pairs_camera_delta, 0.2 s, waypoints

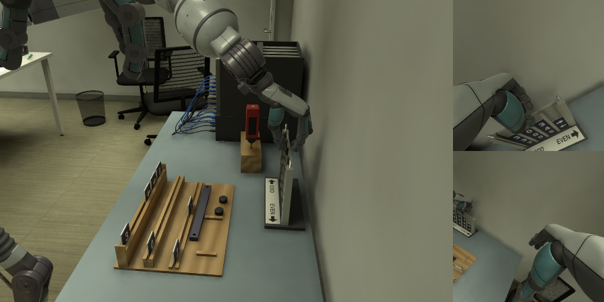R -170 -104 395, 0 88 47, 100 4 -7, 119, tips 21 -14 152, 30 130 154, 6 130 155. L 167 -20 963, 5 88 47, -100 2 8, 14, tips 21 -40 153, 30 -75 155, 6 -75 155. Base. Camera 1433, 0 -88 -47

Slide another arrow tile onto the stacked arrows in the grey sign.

R: position x=+0 y=+0 z=+0 thumb thumb_x=+0 thumb_y=+0 thumb_z=+0 | L: position x=-2 y=-11 z=-6 rotation rx=+0.0 ry=+1.1 rz=+0.6 grip=+1 thumb thumb_x=+0 thumb_y=+0 thumb_z=+0 index index_x=+0 index_y=-1 index_z=+0 middle middle_x=+0 middle_y=+0 middle_z=+0 | base forward=+0 left=+0 turn_left=+0.0
